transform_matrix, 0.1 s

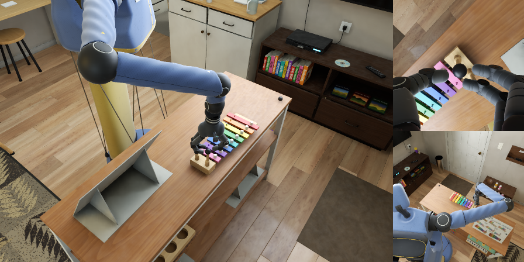R 593 -568 134, -6 -3 -100, -95 -31 6, 32, tips 0 -29 158, 15 33 160, -15 18 159. Base. Camera 701 -1465 1131, -13 71 -70, 98 18 1
matrix: 0.307 -0.950 -0.059 0.593 -0.952 -0.306 -0.027 -0.568 0.008 0.064 -0.998 0.134; gripper: 0.032; thumb: 0.000 -0.029 0.158; index: 0.015 0.033 0.160; middle: -0.015 0.018 0.159
base: 0.000 0.000 0.000

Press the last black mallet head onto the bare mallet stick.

matrix: 0.307 -0.950 -0.061 0.597 -0.952 -0.306 -0.025 -0.561 0.005 0.065 -0.998 0.160; gripper: 0.035; thumb: 0.000 -0.030 0.158; index: 0.015 0.030 0.160; middle: -0.015 0.027 0.160
